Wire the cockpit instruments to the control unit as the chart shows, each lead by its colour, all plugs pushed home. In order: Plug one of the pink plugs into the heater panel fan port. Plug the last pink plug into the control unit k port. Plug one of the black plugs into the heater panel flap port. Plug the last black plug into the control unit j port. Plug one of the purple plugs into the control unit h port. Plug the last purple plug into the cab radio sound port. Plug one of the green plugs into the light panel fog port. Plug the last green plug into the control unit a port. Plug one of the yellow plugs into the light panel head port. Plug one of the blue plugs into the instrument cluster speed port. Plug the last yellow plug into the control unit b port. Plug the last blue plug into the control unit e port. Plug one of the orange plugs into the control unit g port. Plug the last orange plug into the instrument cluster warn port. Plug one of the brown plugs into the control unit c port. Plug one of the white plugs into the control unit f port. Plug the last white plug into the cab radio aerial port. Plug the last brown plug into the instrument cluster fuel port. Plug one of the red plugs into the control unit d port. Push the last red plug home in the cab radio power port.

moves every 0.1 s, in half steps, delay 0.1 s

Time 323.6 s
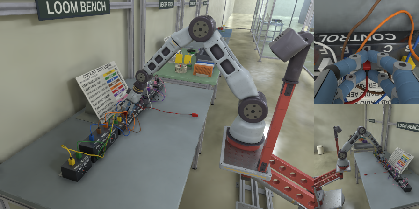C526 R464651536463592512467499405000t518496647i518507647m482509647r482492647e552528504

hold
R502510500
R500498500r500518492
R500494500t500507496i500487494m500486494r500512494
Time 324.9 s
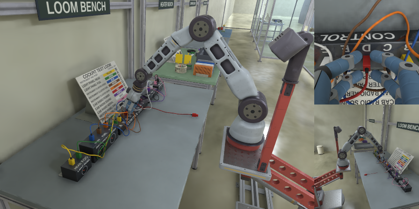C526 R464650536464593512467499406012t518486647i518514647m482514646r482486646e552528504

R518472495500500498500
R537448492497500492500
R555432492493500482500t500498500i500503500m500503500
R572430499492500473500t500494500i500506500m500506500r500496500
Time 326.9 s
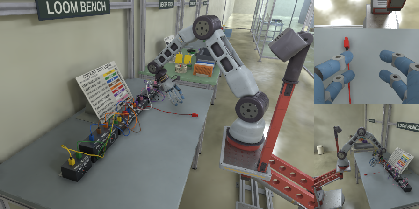C526 R543640553563575480470500404042t518471647i518529647m482529646r482471647e560529521

R582542538492498467500
R570540535494498474500
R552538530495500482500
R533526520
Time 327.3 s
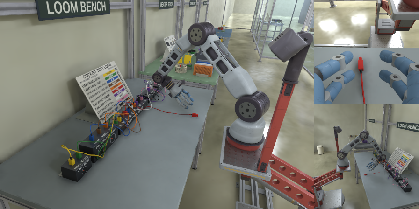C526 R559648561577560477471500404042t518471647i518529647m482529646r482471647e557538532

R517518513
R508508505500498498500
hold
R500502500500500500500
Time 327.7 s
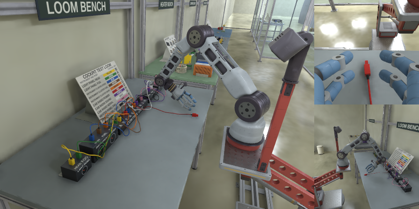C526 R562651563579557476471500404042t518471647i518529647m482529646r482471647e556541536

hold
R500502500t500502500i500498500m500499500r500502500
R500514498500496500500t500505500i500495500m500495500r500506500
R500532498500492500500t500508500i500491500m500492500r500509500
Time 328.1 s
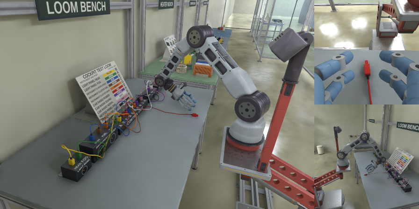C526 R562651563578557476471500404040t518472647i518528647m482529646r482472647e556542536

R502550496500490500500t500510500i500490500m500490500r500511500
R504556494500490500500t500505500i500495500m500496500r500506500
R506546496t500505500i500495500m500496500r500505500
R506532498500496502500t500504500i500495500m500496500r500504500
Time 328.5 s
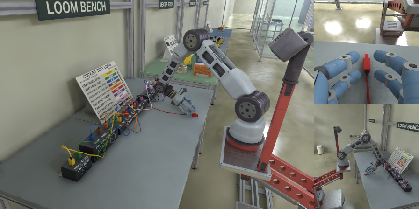C526 R563661562580557482478500403021t518482647i518519647m482520646r482482647e553546537

R508514499t500505500i500495500r500506500
R506506498t500505500i500495500m500496500r500506500
Rt500505500i500495500m500496500
Rt500505500i500495500m500496500r500505500
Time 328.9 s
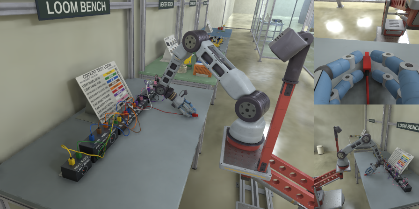C526 R564664562580558483479500402010t518488647i518513647m482516646r482487647e552548538

Rt500505500i500495500m500495500r500506500
Rt500505500i500495500m500495500
Rt500504500i500495500m500495500r500506499
Ri500496500m500495500r500507499
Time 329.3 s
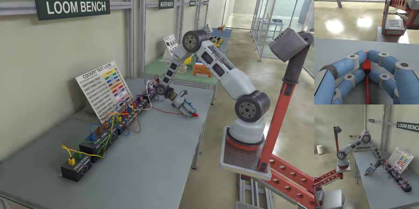C526 R564664562580558483479500402000t518494647i518508647m482511647r482489647e552548538

Ri500497499m500499500r500504499
Rt500504498i500494497m500495498r500507497
Rt500509496i500487494m500489495r500513494
R500502498t500513494i500482491m500483492r500519491
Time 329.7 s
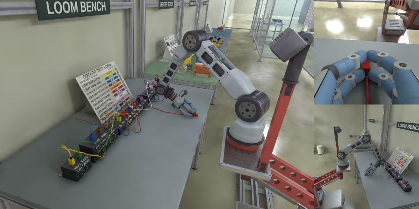C526 R564664562580558483479500402000t518494647i518507647m482509647r482490647e552548538

R500494498i500482491m500483492r500519491
R498482500t500512494
R496470502
R492464501
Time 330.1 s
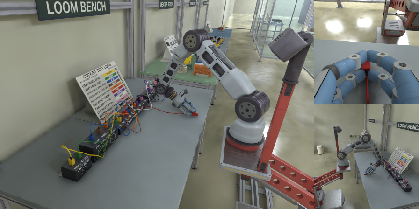C526 R564661562580558482479500402000t518496647i518506647m482509646r482491647e552547538

R494468502
R496478500
R498488500
hold
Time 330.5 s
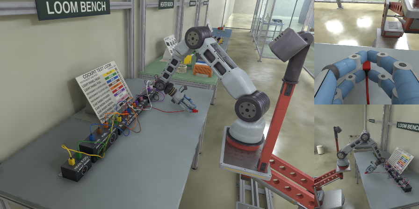C526 R563656562580558482479500402000t518496647i518506647m482509646r482491647e554543536

hold
hold
R496486504502502504500
R489468511503502510500
R472444522507502518500
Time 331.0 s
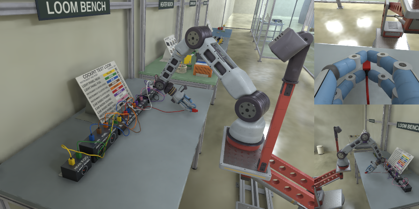C526 R563655562579559482478500402000t518496647i518506647m482509646r482491647e555542535

R454432535508502527500
R441432546510502535500
R434444554510502537500
R432456554510504537500
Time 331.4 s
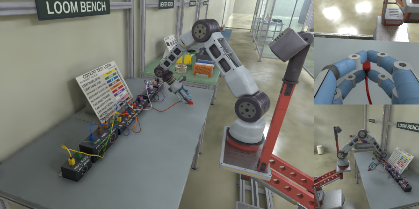C526 R554643569567573485477501403000t518496646i518506647m482509646r482491647e562533531

R432466554510504537500
R432472554511502539500
R432476552511502539500
R434478552511504539500
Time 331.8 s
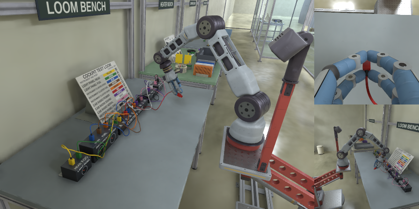C526 R539635580545589490474502403000t518496646i518506647m482509646r482491647e567529530

R432482552512504537500
R432484552512502537500
R430486551509502539500
R430488553509504539500
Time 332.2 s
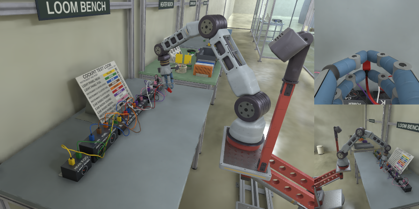C526 R524631591520598496472502404000t518496646i518506647m482509646r482491647e569528531

R426492553511504539500
R420498553511504539500
R418504551511502539500
R417516549510502535500
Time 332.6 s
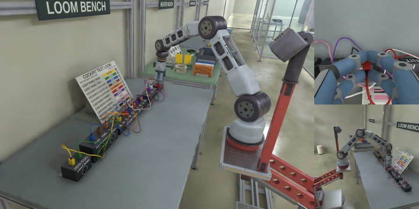C526 R508629603493600503469501405000t518496647i518506647m482509646r482491647e569530534

R421524543510502531500
R434534532507502522500
R450534521503502514500
R467528512
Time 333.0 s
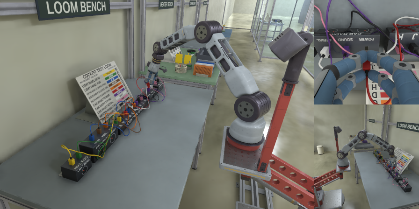C526 R492633612473596510467500405000t518496646i518506647m482509646r482491647e565537539

R482520507
R492508503502500502500
R498506500
hold
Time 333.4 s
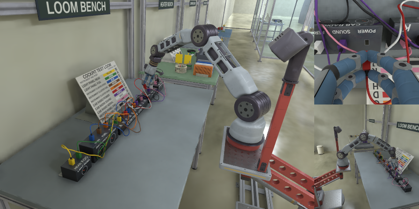C526 R487638614470595510467500406000t518496647i518506647m482509646r482491647e562541541

hold
hold
R508502497501500508500
R518504493505500518500
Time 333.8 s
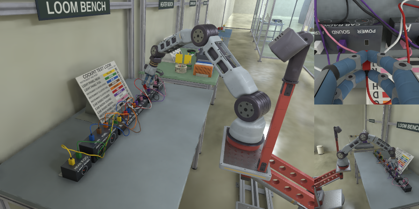C526 R487638614470595511467500406000t518496646i518506647m482509646r482491647e563540541

R525504492507500522500
R523508491507500520500
R518516493505500512500
R512524497
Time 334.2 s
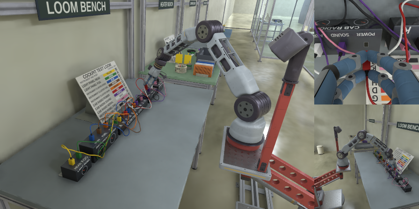C526 R491639612458589514467499406000t518496646i518506647m482509646r482491647e568535539

R500528500
R494528502
R486522503
R484514505
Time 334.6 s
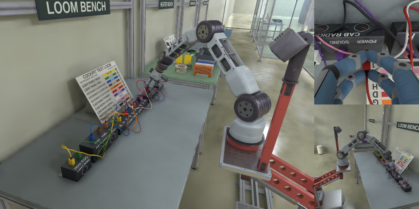C526 R492644612456588515467500406000t518496647i518506647m482509646r482491647e568536540

R488510505
R492508503
R494506502
R492506503
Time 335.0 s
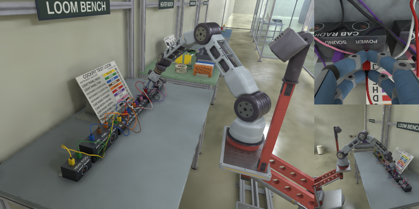C526 R489646613456588515467500406000t518496647i518506647m482509646r482491647e566538542

R490506503
R488506503
R494508502
R502510500
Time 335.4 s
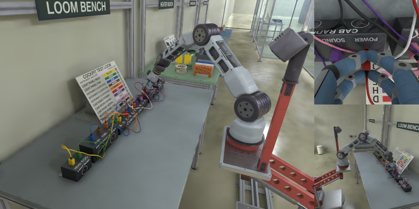C526 R487647613456588515467500406000t518496646i518506647m482509646r482491647e565540542

R512506497
R518502493
R521502491
R520504493
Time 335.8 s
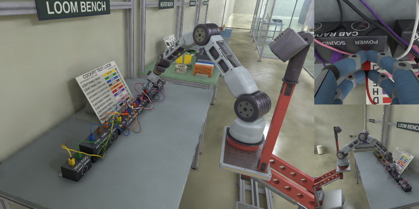C526 R489648613456588516467500406000t518496646i518506647m482509646r482491647e565539542

R514506495
hold
hold
hold
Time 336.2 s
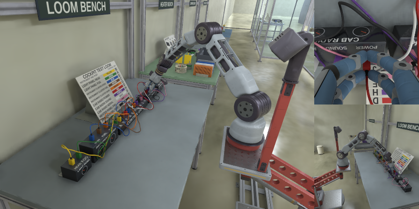C526 R491648612455588516467500406000t518496646i518506647m482509646r482491647e567538542

R500510500
R502516500
R502522498
R502526498
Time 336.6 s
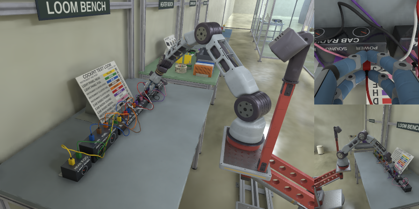C526 R491648612455588516467500406000t518496646i518506647m482509646r482491646e567538542

R502526498
R500528498
hold
Rr500518492
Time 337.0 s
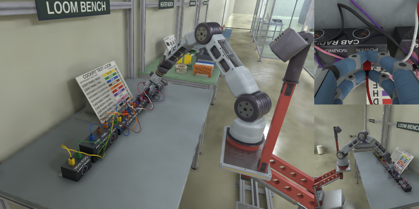C526 R492649612454587516467500406000t518496647i518506647m482509646r482492646e567538542

hold
hold
R500512500
R500498500m500483493
R500494500t500507496i500488494m500488495r500512495
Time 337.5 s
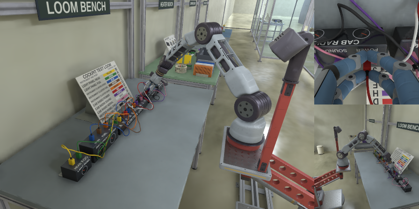C526 R492649612454588516467500406000t518496646i518506647m482510646r482492646e567538542

Rt500497499i500499498m500497499r500502499
R498498500t500491500i500507500m500504500r500495500
Rt500492500i500508500m500505500r500494500
R500498500r500494500
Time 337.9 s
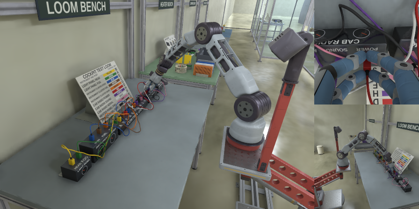C526 R492648612456588515467500406000t518492646i518507646m482511646r482491647e567538542

Rr500497500
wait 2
Rt500501500i500499500m500499500r500501500
Rt500504500i500495500m500496500r500504500
hold
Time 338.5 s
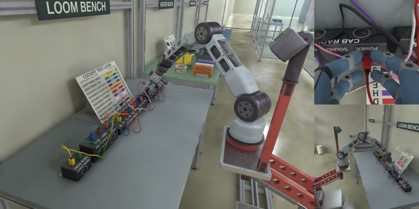C526 R492648612456588515467500406011t518486646i518514646m482514646r482486646e567538542

Rt500504500i500495500m500496500r500505500
Rt500504500i500495500m500496500r500505500
Rt500504500i500495500m500496500r500505500
Rt500504500i500495500m500501500r500500499
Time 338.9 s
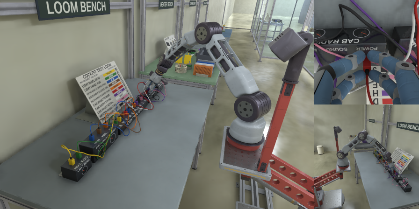C526 R492648612456588515467500406001t518492646i518508647m482510647r482491647e567538542

R500502500t500505500i500494500m500501500r500500499
R500504500t500505500i500494500
Rt500506499i500493499
Rt500505498i500491496m500494498r500505499
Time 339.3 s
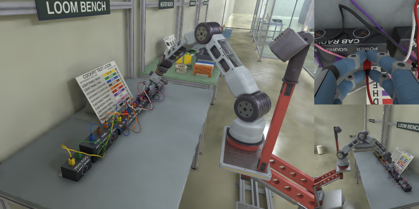C526 R492648612456588515467500406000t518494648i518507649m482511647r482491646e567538542

R498504500t500510495i500485492m500487495r500512496
Rt500514493i500479489m500482492r500517493
R498504500t500514493i500479489m500482492r500517492
Rt500514493i500479489m500482492
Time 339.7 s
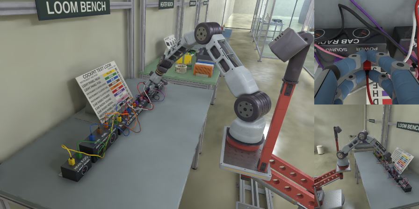C526 R492649612456588515467500406000t518495647i518505648m482509646r482492646e567538542

Rr500517492
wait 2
R502504500
R506502500
R508500499
hold
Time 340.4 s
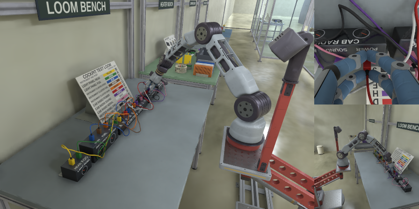C526 R492649612456588515467500406000t518495647i518506648m482509647r482492646e567538542

R504506500
R500514500
R500522500
R500528500
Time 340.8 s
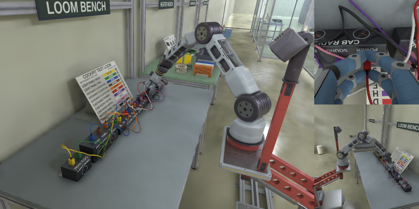C526 R492649612455588516467500406000t518495647i518506648m482509647r482492646e567538542

R498532500
R494532500
R490530499
R488530501
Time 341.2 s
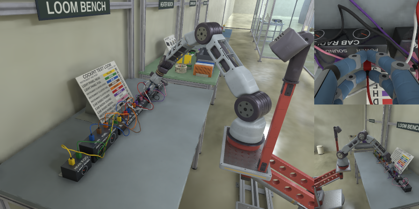C526 R492649612454587516467500406000t518495647i518506648m482510646r482492646e567538542

R488530501
R492530499
R498530498
R504528498
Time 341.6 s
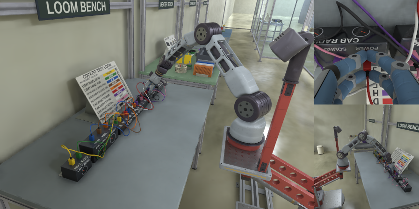C526 R491649612454587516467500406000t518495647i518506648m482510646r482492646e566539542

R504526498
hold
hold
R500514498
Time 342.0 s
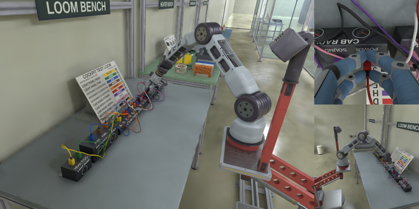C526 R491649612454587516467500406000t518495647i518506648m482510646r482492646e567538542

R500502500m500482493
R500498500t500508495i500486492m500487495r500511495
R498498502t500498497i500499496m500497498r500502498
Rt500492499i500507498m500504500r500495500
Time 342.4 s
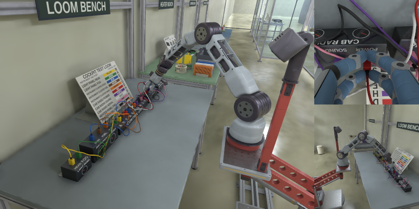C526 R491649612455588515467500406000t518495647i518506648m482509646r482492646e567538542

Rt500492500i500508499m500505500r500494500
R500498500i500507501m500505501r500493501
Rm500503501r500497501
Rm500501500
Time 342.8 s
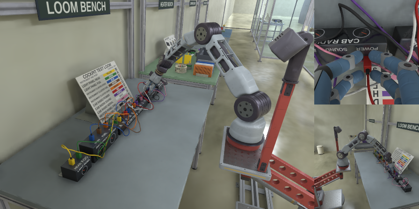C526 R491649612456588515467500406010t518486646i518512646m482513646r482487646e567538542

hold
R500500498500500498500t500498500i500502500m500502500r500499500
R498498498495498488500t500496500i500504500m500504500r500497500
R498494498490498473500t500497500i500504500
R498494502488500465500
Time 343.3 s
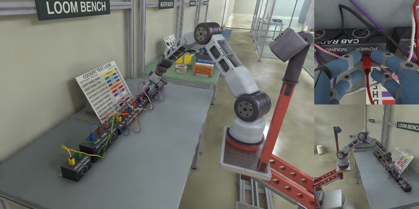C526 R491648612459590514467500405015t518484647i518515647m482515646r482485647e566539542

R500494502488502463500
R498500502488500463500
R496504502488500463500
R496508502488500463500
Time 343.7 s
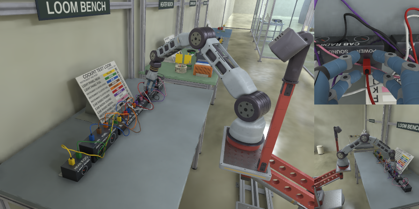C526 R492647612482598506467500406019t518483647i518518647m482517646r482483647e559546544

R496510502488500465500m500501501
R498512500493500478500
R498512500
R500506498m500501500
